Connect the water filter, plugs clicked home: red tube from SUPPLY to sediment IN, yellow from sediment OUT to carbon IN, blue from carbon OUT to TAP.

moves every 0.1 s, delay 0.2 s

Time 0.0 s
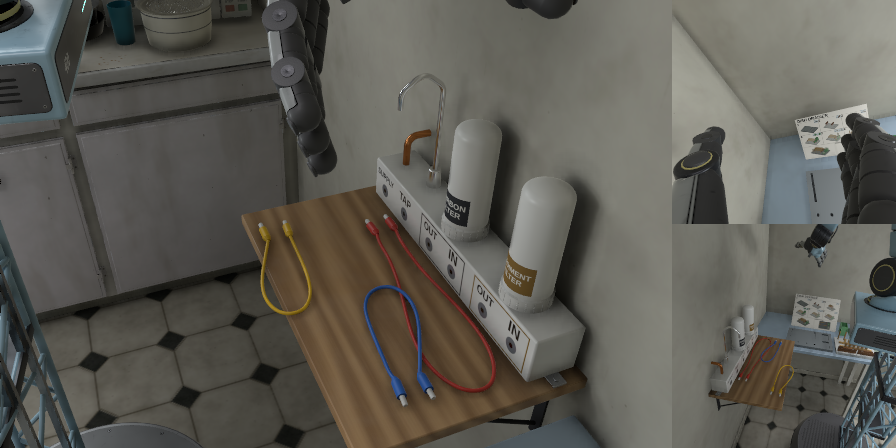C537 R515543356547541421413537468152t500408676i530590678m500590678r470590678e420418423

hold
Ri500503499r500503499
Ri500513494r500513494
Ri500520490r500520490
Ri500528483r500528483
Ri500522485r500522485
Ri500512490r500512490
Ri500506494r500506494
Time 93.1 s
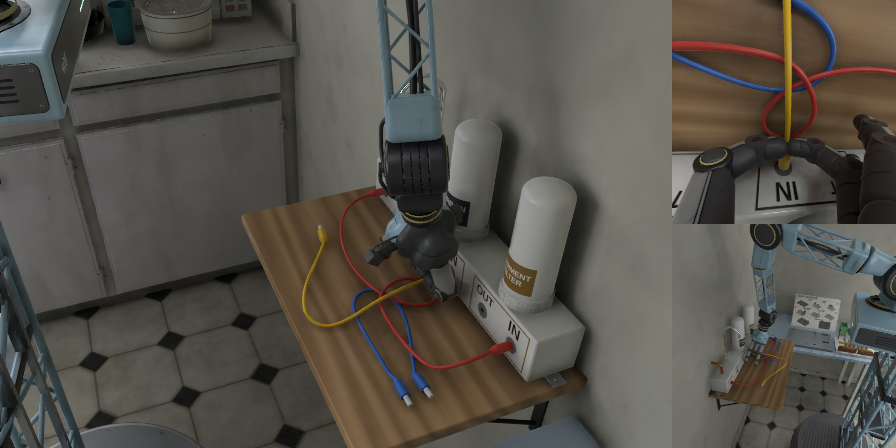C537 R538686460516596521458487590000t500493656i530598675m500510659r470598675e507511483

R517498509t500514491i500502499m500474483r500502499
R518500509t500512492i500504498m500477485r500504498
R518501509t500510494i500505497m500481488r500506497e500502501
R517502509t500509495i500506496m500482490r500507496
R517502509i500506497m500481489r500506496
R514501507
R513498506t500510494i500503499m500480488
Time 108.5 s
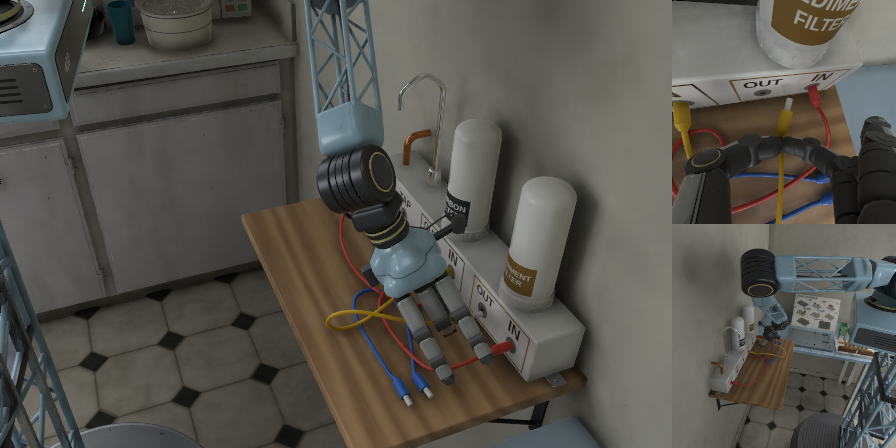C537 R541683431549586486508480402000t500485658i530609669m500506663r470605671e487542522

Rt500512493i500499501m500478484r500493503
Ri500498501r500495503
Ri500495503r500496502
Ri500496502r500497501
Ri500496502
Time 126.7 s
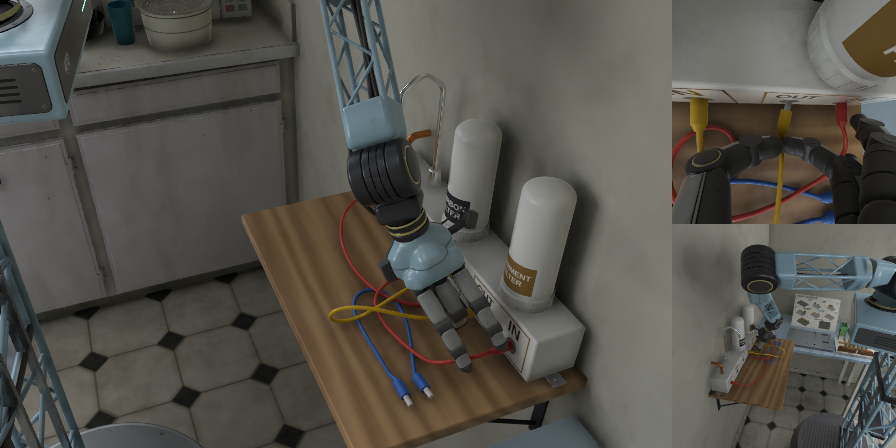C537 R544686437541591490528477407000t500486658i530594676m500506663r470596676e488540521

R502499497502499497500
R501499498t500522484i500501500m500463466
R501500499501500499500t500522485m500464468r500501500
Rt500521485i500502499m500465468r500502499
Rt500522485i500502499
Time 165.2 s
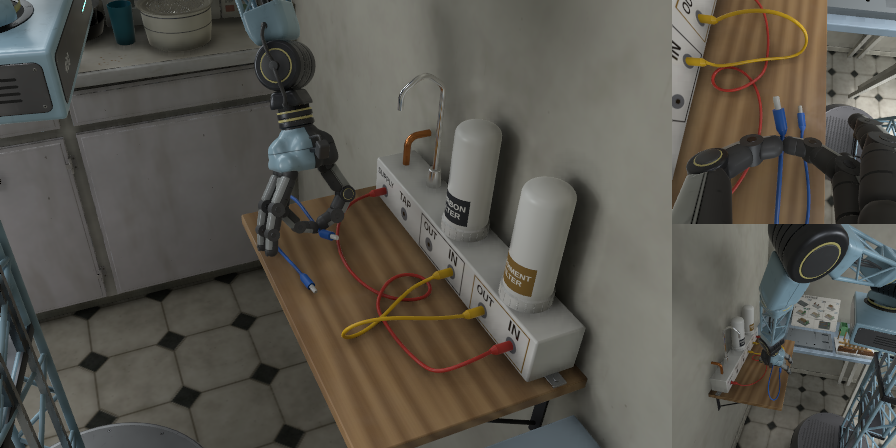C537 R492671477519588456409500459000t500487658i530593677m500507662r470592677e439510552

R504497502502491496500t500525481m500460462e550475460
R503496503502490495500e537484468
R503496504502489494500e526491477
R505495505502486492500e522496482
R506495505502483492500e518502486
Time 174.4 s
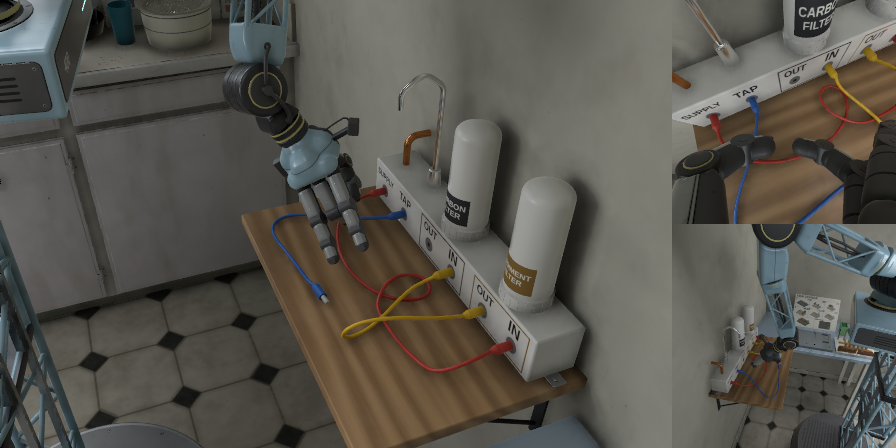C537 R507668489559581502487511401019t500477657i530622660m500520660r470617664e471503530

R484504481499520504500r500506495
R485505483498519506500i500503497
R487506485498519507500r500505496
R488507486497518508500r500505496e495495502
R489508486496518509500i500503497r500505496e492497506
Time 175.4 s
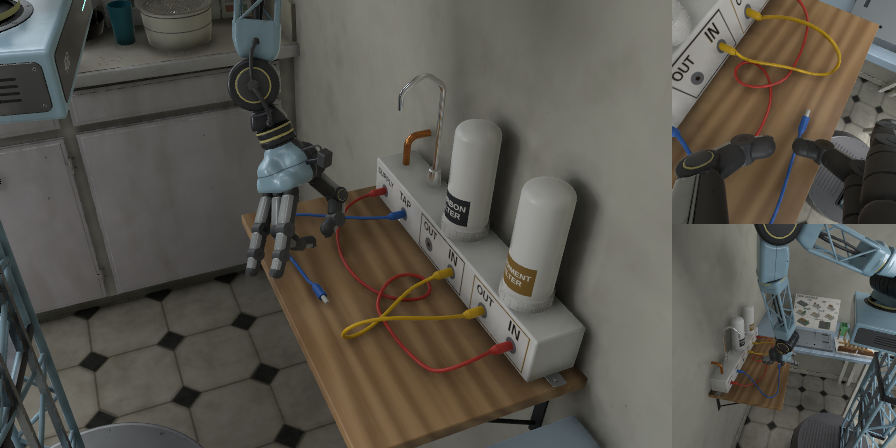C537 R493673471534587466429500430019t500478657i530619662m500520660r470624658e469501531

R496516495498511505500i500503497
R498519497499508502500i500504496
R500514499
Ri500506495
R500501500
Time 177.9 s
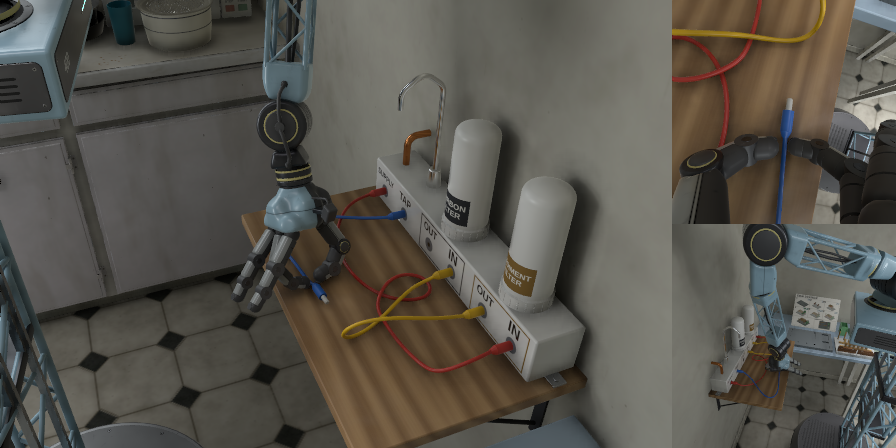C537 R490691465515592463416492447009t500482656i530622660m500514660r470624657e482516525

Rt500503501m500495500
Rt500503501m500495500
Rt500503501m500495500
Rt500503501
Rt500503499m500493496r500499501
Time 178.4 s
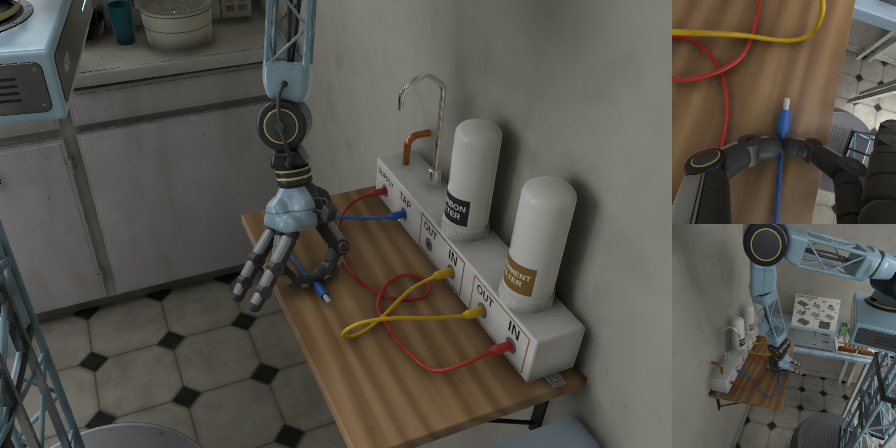C537 R489691465515592463416492447000t500485657i530622660m500508661r470624657e482516525

Rt500512493i500499500m500479485r500495505
Rt500521486i500496503m500467472r500493506
Rt500524483i500493506m500463466r500493506
Ri500494504r500492506
Rt500523484i500495503r500492506
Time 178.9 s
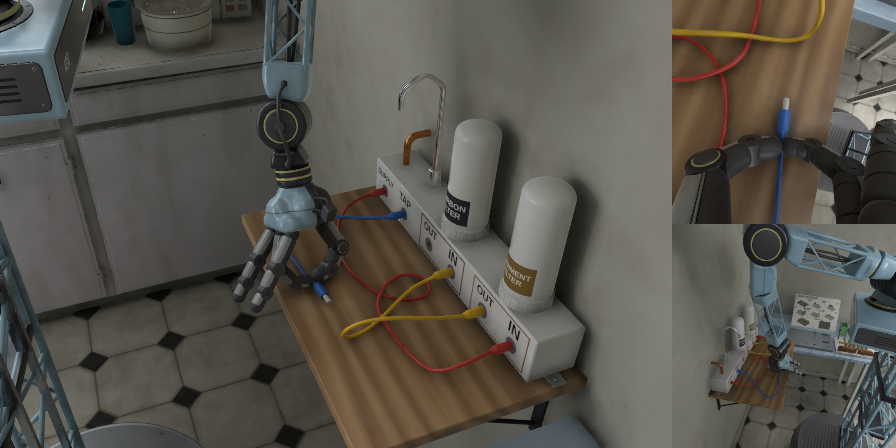C537 R489691465515592463416492447000t500486657i530617663m500507661r470621660e481516525

R499496499499499500500i500496503r500492506
R499486498499498500500i500492505r500492505
R499472499499496500500t500524483m500462465r500492505
R499461500500495500500t500521485i500496503m500465470r500493504
R501459500500492499500t500519488i500493504m500469475r500492505
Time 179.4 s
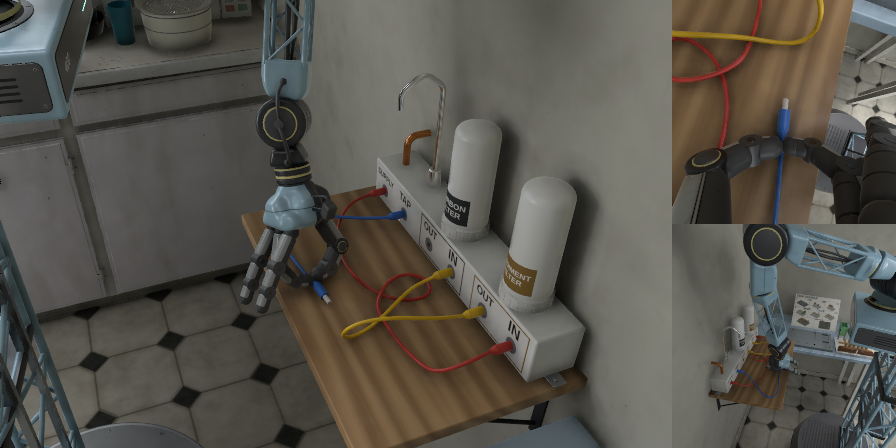C537 R489689465515591462417491445000t500486657i530609670m500507661r470609669e480514526

R504464500500490497500t500516491m500473480r500491505
R508474501499486495500t500517490i500498501m500471478r500495503
R510485502500484492500t500519487i500501499m500468474r500499500
R511492503500482491500t500522484i500501499m500464469e503503497
R512494503500482490500t500524482m500462465e503507500
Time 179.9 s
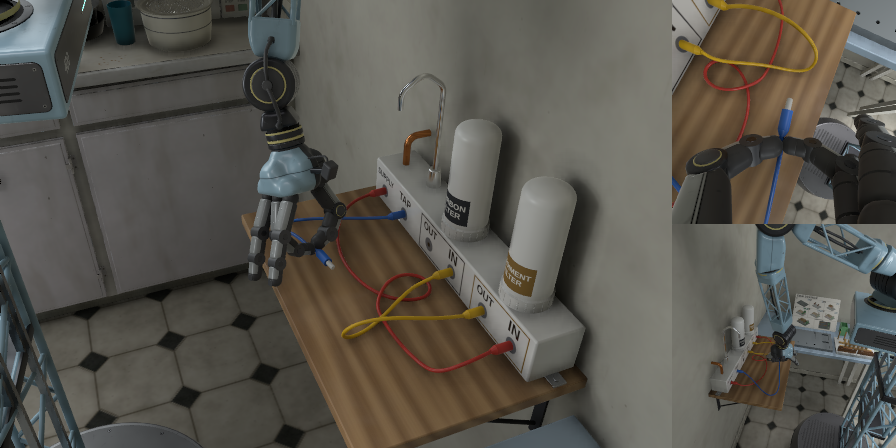C537 R491671465524591465426494433000t500486658i530599675m500507662r470598676e477497522

R512494504500482491500t500525481i500499500m500461463r500499500e502509502
R512494504501483491500i500498501e503512502
R512495503501482491500i500497501r500498501e504514503
R513496503500481492500t500525481i500497501m500460462r500497501e504516503
R514497503499481493500e504515504
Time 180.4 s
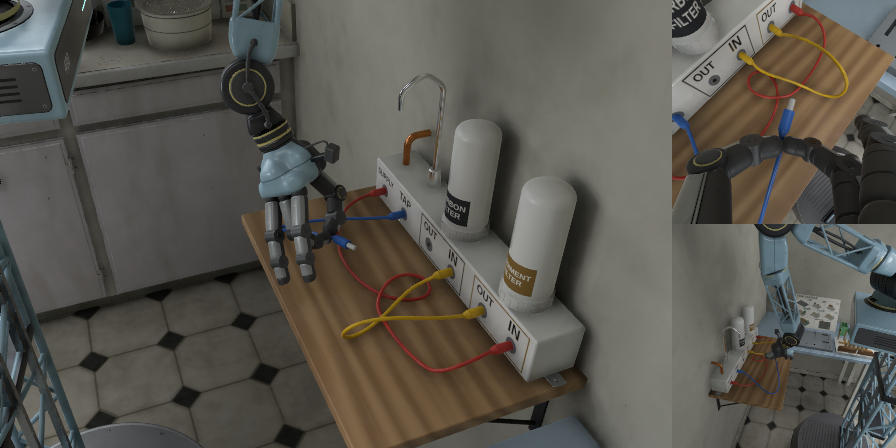C537 R497667467546586477450504414000t500487658i530599675m500507662r470597675e478499522

R515498503499481495500i500497501e504516503
R516500504498481497500e504514501
R517502504496481499500
R517505504494481501500
R518506504493481503500
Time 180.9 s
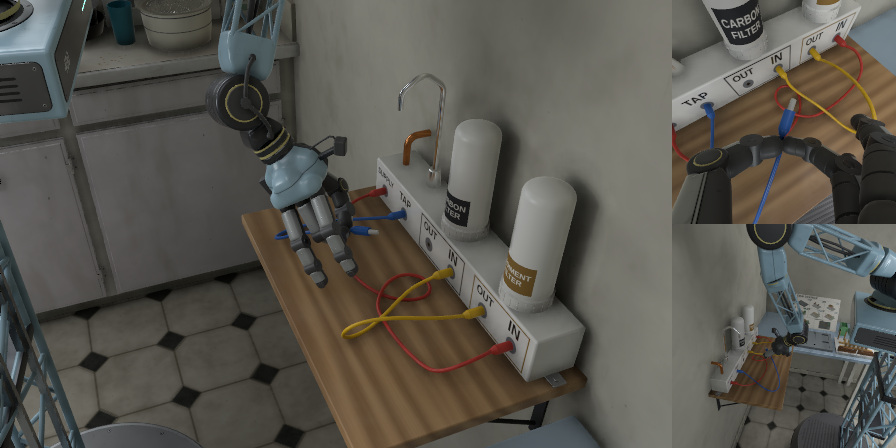C537 R505666470559580493481506402000t500487658i530595676m500507663r470594677e480506523

R517508504492483506500e500500500
R518509504491484507500e498496502
R517510504490485508500e498497501
R517510504490486508500e500498498
R516511505491487508500e501499498
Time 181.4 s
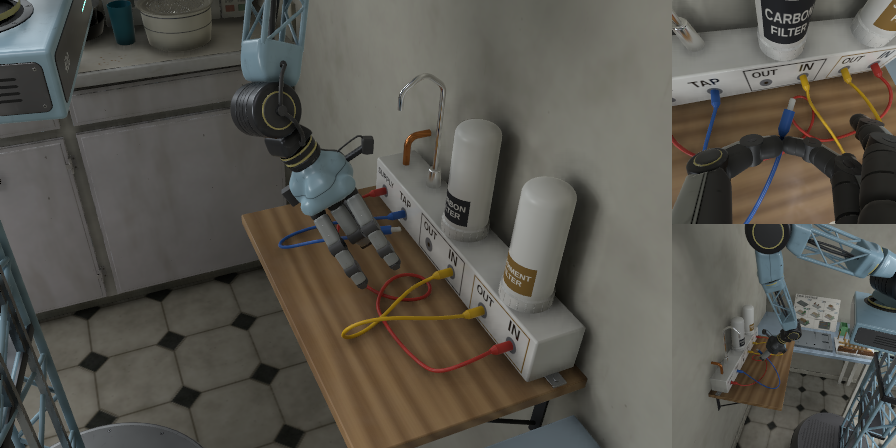C537 R514669472555584502512494401000t500487658i530594676m500507663r470594677e480507523

R515513504493489506500e503506498
R514516504496492504500t500524482m500462465e504511500
R513519504498495502500t500522484i500499501m500465469r500499500e505516501
R512519504499497500500t500519487i500494502m500468474r500494502e506518500
R510517505500497500500t500516489i500493503m500473479r500493503e505517500
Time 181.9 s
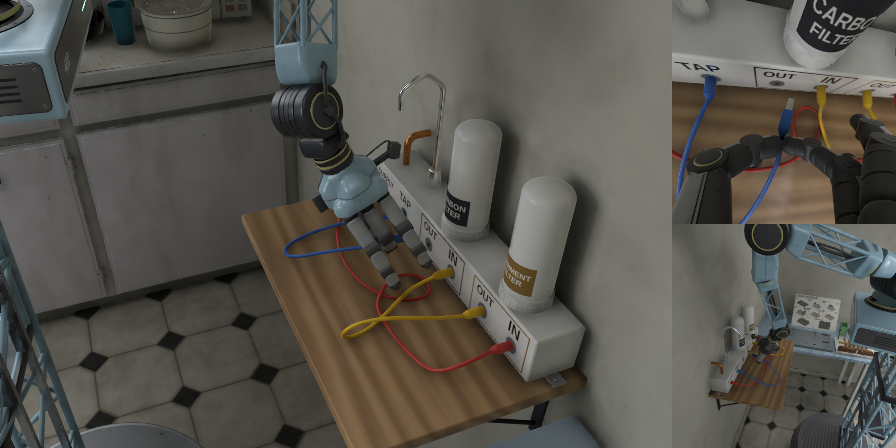C537 R521676475545589501533484407000t500487658i530594676m500507663r470594677e481509523

R507513503500498500500t500515491i500496501m500475482r500497501e505513498
Rt500514491i500501500m500477483r500501500e502507499
R501502500i500504499r500504499
Ri500504498r500504499
Ri500503499r500503499
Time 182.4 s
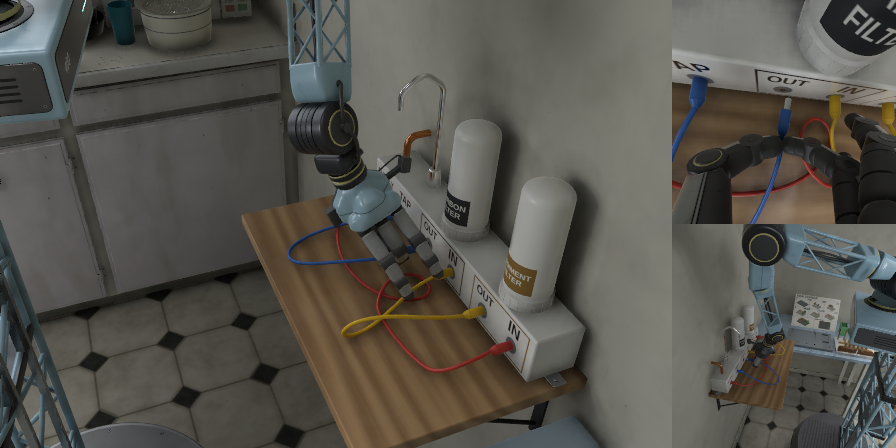C537 R525684477544590502537483409000t500486659i530589678m500507663r470590678e483516523

Ri500502499
Rr500501499
hold
R500500501
R501501505
R501502508
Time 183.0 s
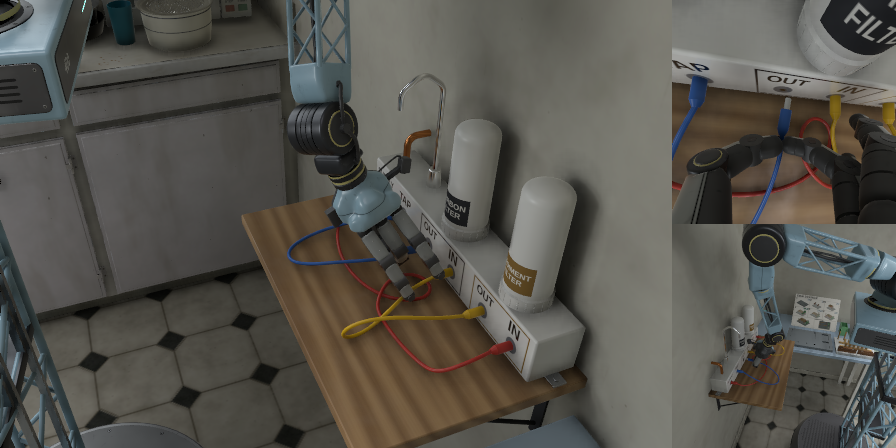C537 R525684477544590502537483409000t500486659i530594677m500507663r470594677e483516523

R501501506
hold
hold
R500500500
hold
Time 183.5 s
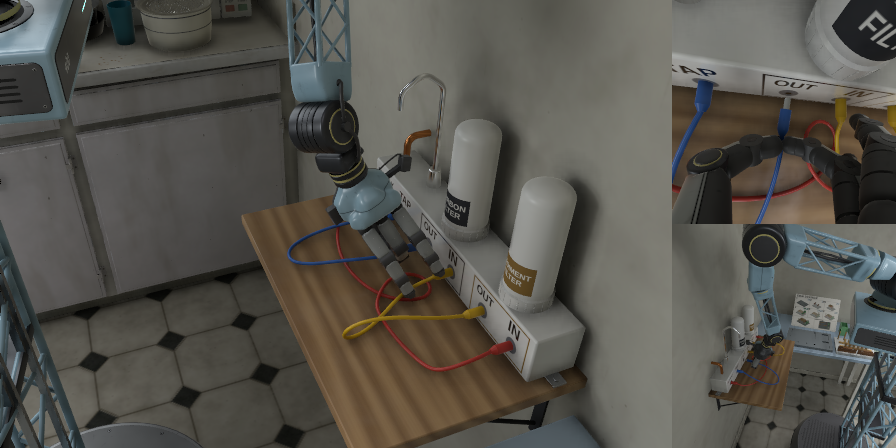C537 R526684479544590502537483409000t500486659i530594677m500507663r470595676e482516524

hold
hold
R502500501
R504500502
R506500502
R506499502
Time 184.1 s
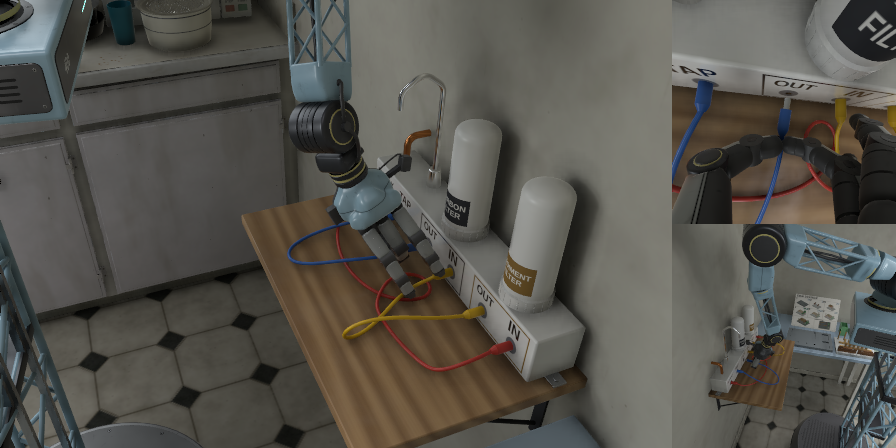C537 R526684479544590502537483409000t500486659i530594677m500507663r470595676e482516524

R505499502
R505499502
R504500500499502499500
R503500499499505498500t500515490m500475481
R503501499499506497500t500517489m500472478
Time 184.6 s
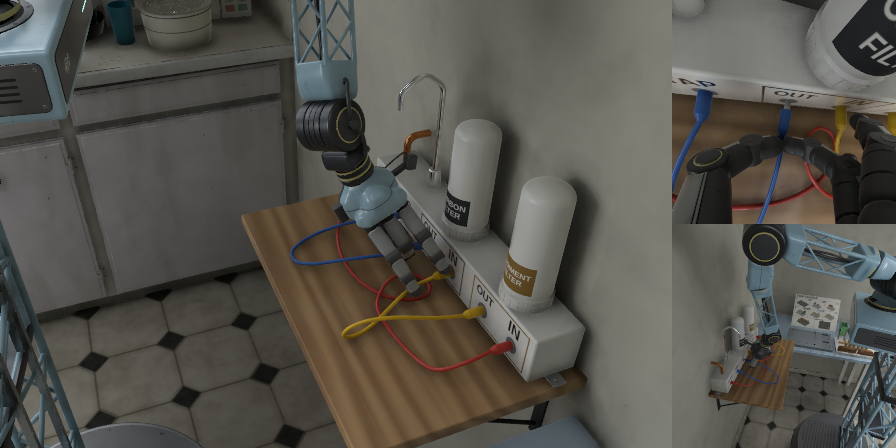C537 R528684480544590502537483409000t500486659i530594677m500507663r470595676e483515523

R503501499499505498500t500520487m500468474
Rt500522484m500465470
R503500499500502499500t500524482m500463466
Rt500526480m500460462
hold
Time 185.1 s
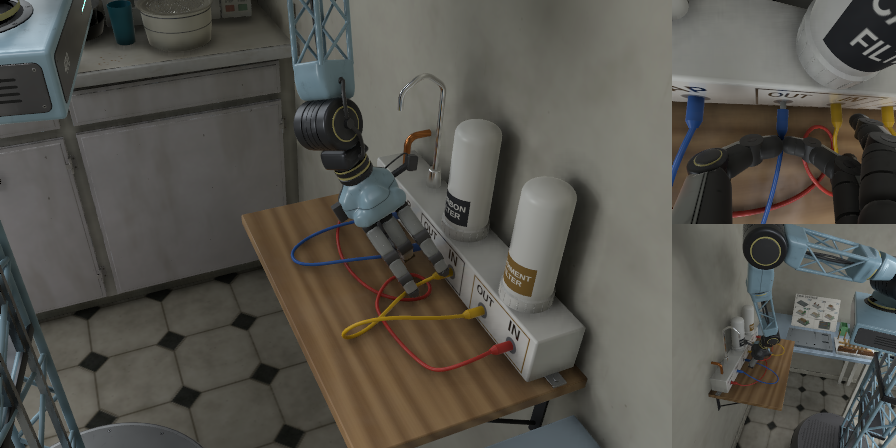C537 R529685479546589497531481407000t500487659i530594677m500507663r470595676e480517526

hold
R505499501
R508499501
R510499502
R509500502
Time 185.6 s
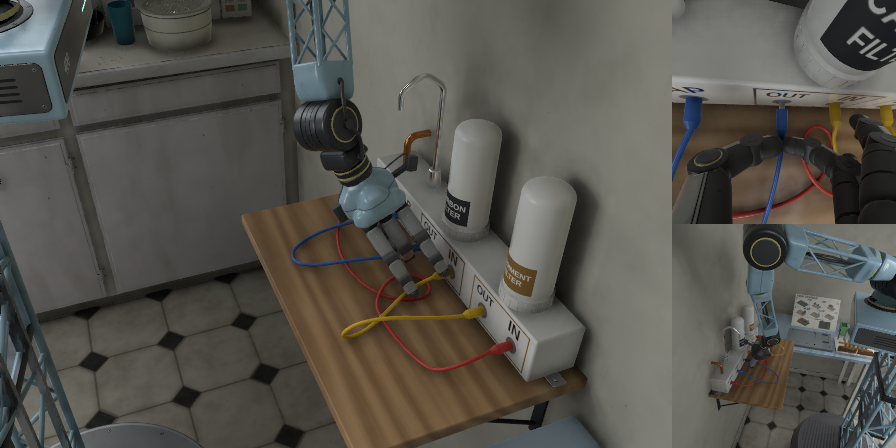C537 R529685479547588496530480407000t500487659i530594677m500507663r470595676e480517526

R511499504e500500500
R513499505
R515499506
R514500505
R514498505
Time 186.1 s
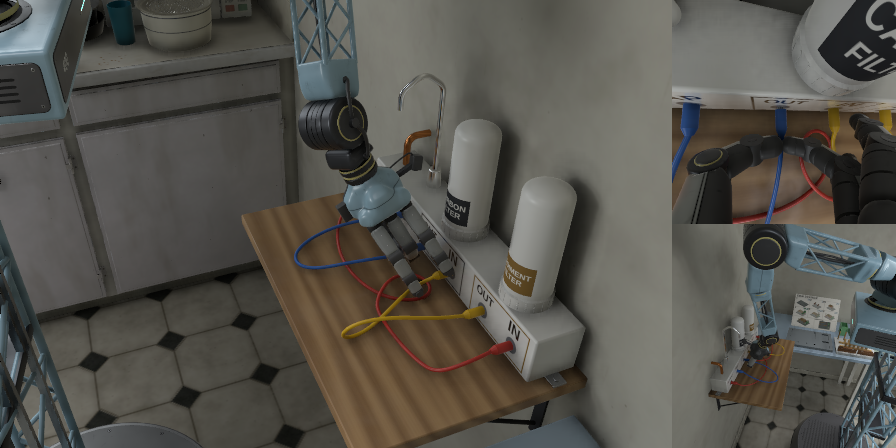C537 R531684479547588497530480407000t500487659i530594677m500507663r470595676e480517526

hold
hold
R513497504
R509498503
R504499501
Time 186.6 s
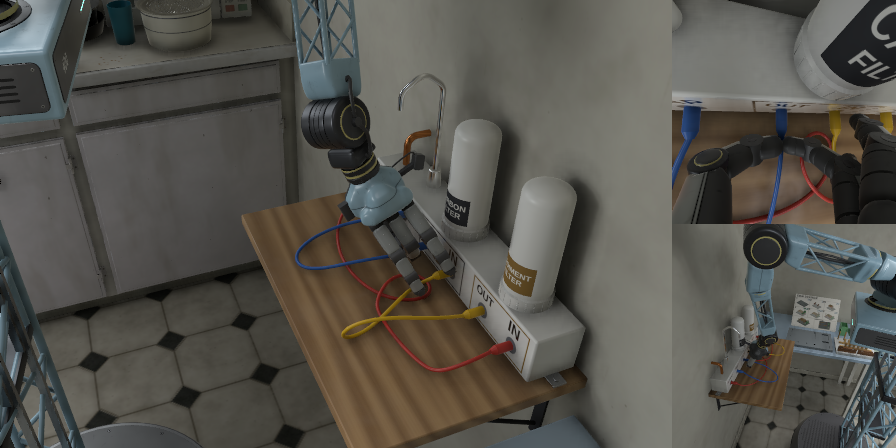C537 R532685480546589496530480407000t500487659i530594677m500507663r470595676e481517526

R500499499
R496500498
R496500498
R496500498
hold
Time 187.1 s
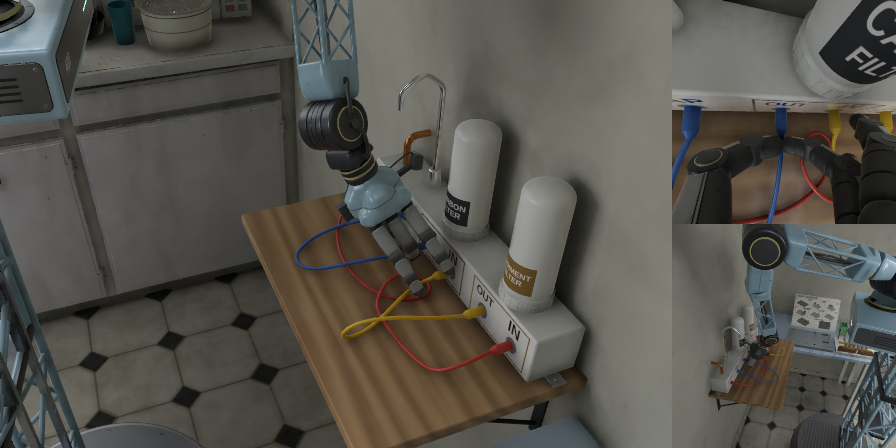C537 R531685480547588497530481407000t500487659i530594677m500507663r470595676e481517526

hold
R498500499i500501499m500461462
R499500500t500518486i500508496m500471473r500508496
R499500501t500504494i500517491m500493489r500517491
R498498500t500492498i500526483m500511496r500525485
R495490499t500490499i500522485m500514497r500517489
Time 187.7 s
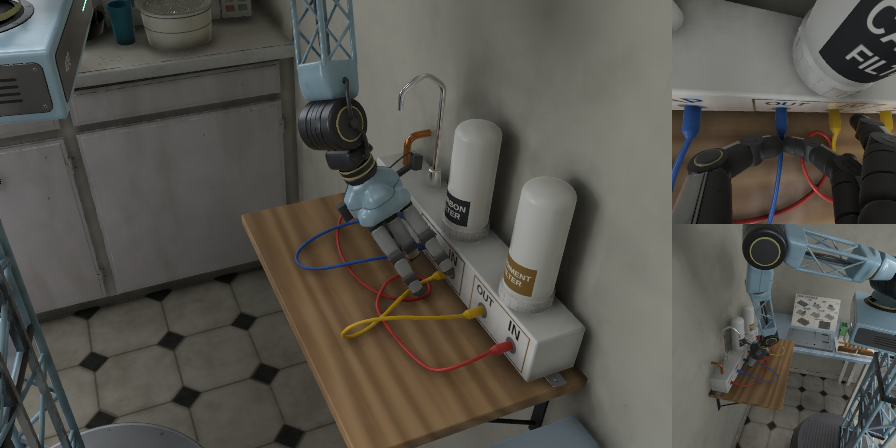C537 R531685480547588497529481406000t500487659i530596676m500507663r470596676e481517526

R492480497501500499500t500500501m500505500r500514489e493486502
R488472495501499497500t500501501i500507494m500502501r500508493
R483469493502499496500t500500501m500501501
R476467491503498493500t500494500m500506501
R470467488504498491500t500490500m500509500e485492511
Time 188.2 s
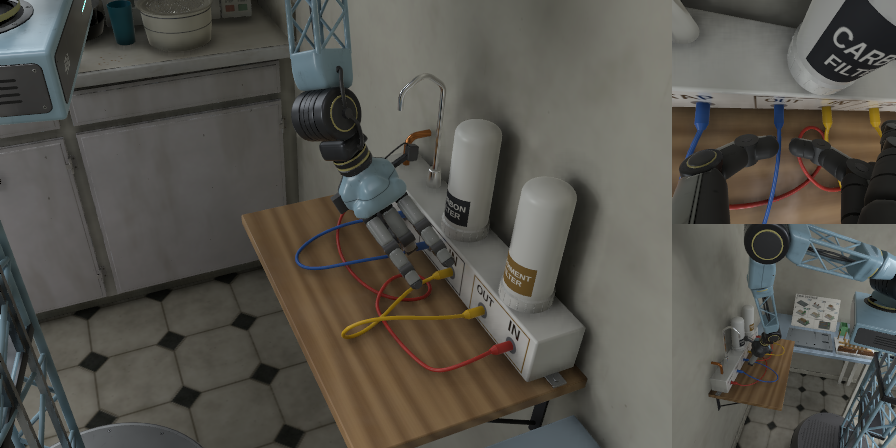C537 R528678479549587498530481406010t500483658i530623658m500515659r470622659e478512527

R465468486504497490500t500488500m500511500e484501514
R464469487505497489500t500487501m500511500e488505513
R466471487505497489500t500488501m500512501e491509512
R469472487505498489500t500488506m500512506e495513509
R475478490503498492500t500491508m500510509e496514506
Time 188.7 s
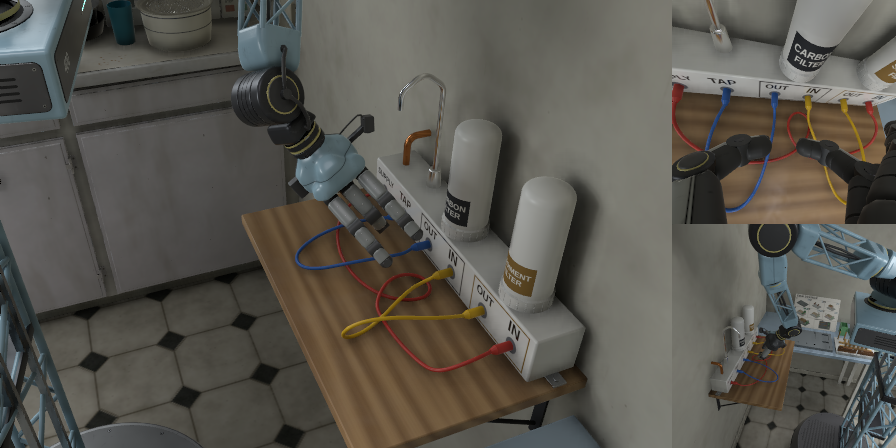C537 R514661473561579505531482407032t500471658i530624657m500527660r470624657e471507532

R483485493502498494500e498513505
R492493496
R497498498501500498500t500499501
R499500499
hold
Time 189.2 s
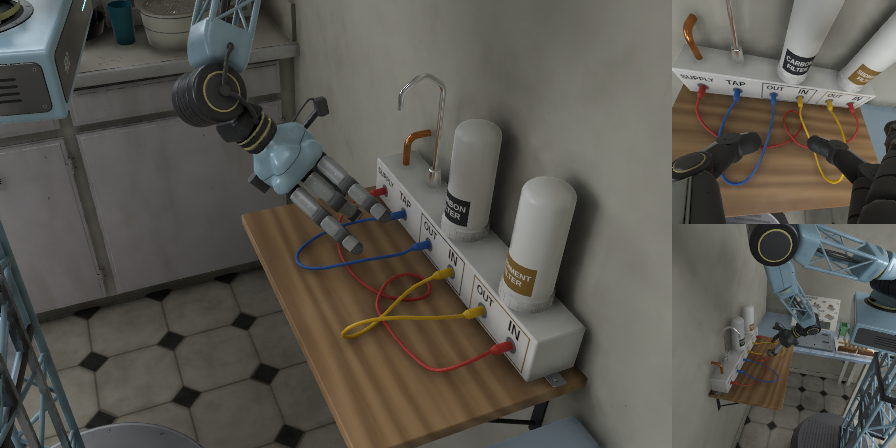C537 R504651469570571510532483407058t500459666i530624657m500540669r470625657e469512535

Rt500499500
hold
hold
hold
hold
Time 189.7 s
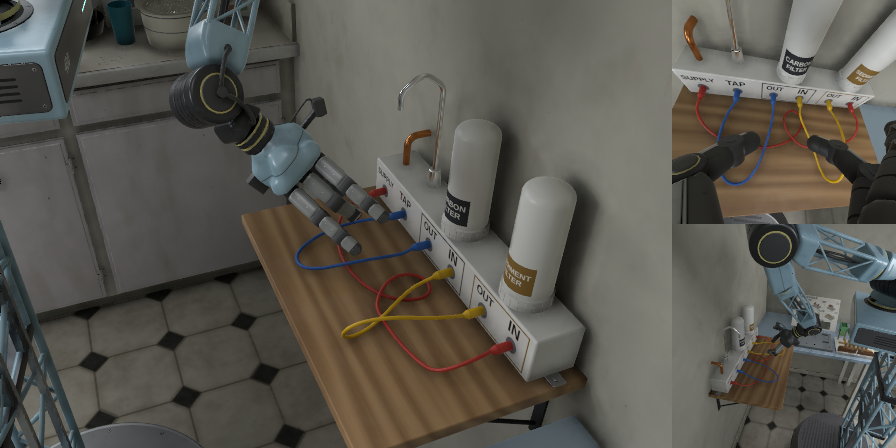C537 R504651469570571510531483407060t500458667i530624657m500540669r470625657e469513535

hold
hold
hold
hold
hold
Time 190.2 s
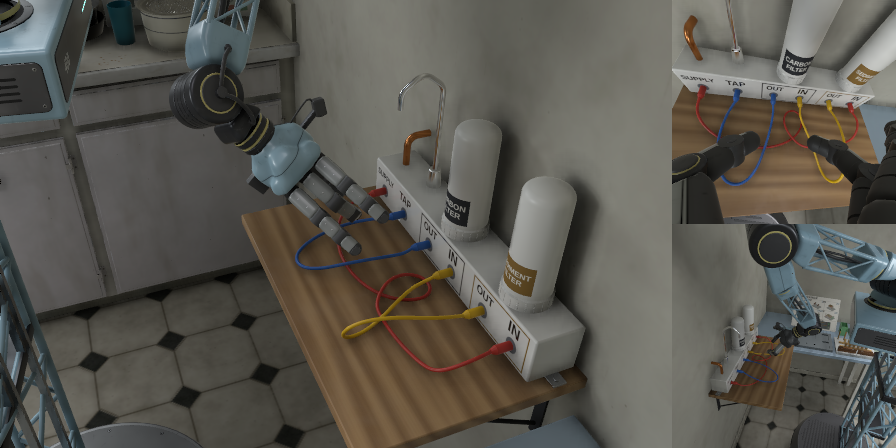C537 R504651469570571510531483407060t500457667i530624657m500540669r470625657e469513535

done
